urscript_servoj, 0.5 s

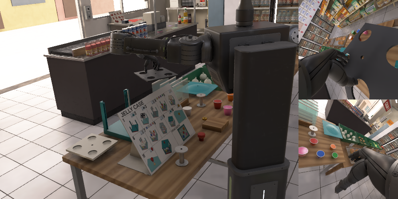R joints -21 79 18 133 55 -67 44, 421 -341 294, 0 0 -100, 100 -1 0, 81, tips 13 -10 103, 18 89 104, 3 90 105, -11 90 102, -24 88 86. L joints 101 60 -111 85 126 -51 -69, 568 288 301, 18 5 -98, -25 97 1, 53, tips 12 -6 104, 18 -72 105, 4 -72 105, -10 -68 102, -23 -67 92. Torso joints 849. Base. Camera -1003 533 763, 92 -13 -37, -17 -98 -8
servoj([-0.3647, 1.3754, 0.3143, 2.3242, 0.9674, -1.1664, 0.7628]) # right
rq_move(0) # right
set_thumb([0.013, -0.010, 0.103]) # right
set_index([0.018, 0.089, 0.104]) # right
set_middle([0.003, 0.090, 0.105]) # right
set_ring([-0.011, 0.090, 0.102]) # right
set_little([-0.024, 0.088, 0.086]) # right
servoj([1.7610, 1.0433, -1.9432, 1.4768, 2.1987, -0.8889, -1.2022]) # left
rq_move(87) # left
set_thumb([0.012, -0.006, 0.104]) # left
set_index([0.018, -0.072, 0.105]) # left
set_middle([0.004, -0.072, 0.105]) # left
set_ring([-0.010, -0.068, 0.102]) # left
set_little([-0.023, -0.067, 0.092]) # left
set_torso([0.849])
set_base([0.000, 0.000, 0.0000])

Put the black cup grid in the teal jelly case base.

servoj([-0.3555, 1.3936, 0.2943, 2.3135, 0.9710, -1.1499, 0.7709]) # right
servoj([1.7554, 1.0321, -1.9410, 1.4598, 2.2059, -0.8942, -1.2072]) # left
rq_move(133) # left
set_thumb([0.014, -0.040, 0.097]) # left
set_index([0.017, -0.051, 0.102]) # left
set_middle([0.003, -0.061, 0.103]) # left
set_ring([-0.010, -0.063, 0.101]) # left
set_base([0.020, -0.012, 0.0775])
